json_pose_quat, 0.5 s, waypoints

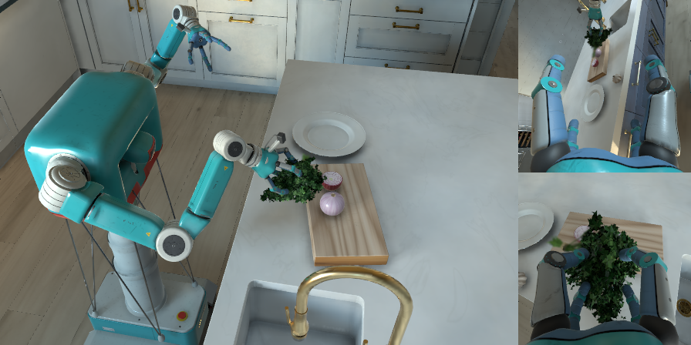R 595 -51 196, 71 32 -63, -12 -82 -55, 74, tips 0 -38 123, 35 0 123, 0 50 123, -41 0 124. L 240 428 278, 62 -71 -33, -77 -63 -8, 126, tips 0 73 123, 73 0 123, 0 -73 123, -73 0 123. Camera 704 -1046 1105, -14 73 -67, 98 19 -1
{"right": {"position": [0.595, -0.051, 0.196], "rotation": [0.246, -0.888, 0.167, -0.351], "gripper": 0.074, "thumb": [0.000, -0.038, 0.123], "index": [0.035, 0.000, 0.123], "middle": [0.000, 0.050, 0.123], "ring": [-0.041, 0.000, 0.124]}, "left": {"position": [0.240, 0.428, 0.278], "rotation": [0.215, 0.728, -0.370, 0.535], "gripper": 0.126, "thumb": [0.000, 0.073, 0.123], "index": [0.073, 0.000, 0.123], "middle": [0.000, -0.073, 0.123], "ring": [-0.073, 0.000, 0.123]}}

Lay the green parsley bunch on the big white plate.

{"right": {"position": [0.530, -0.026, 0.115], "rotation": [0.246, -0.889, 0.165, -0.349], "gripper": 0.059, "thumb": [0.000, -0.035, 0.123], "index": [0.033, 0.000, 0.123], "middle": [0.000, 0.045, 0.123], "ring": [-0.037, 0.000, 0.122]}, "left": {"position": [0.240, 0.427, 0.278]}}
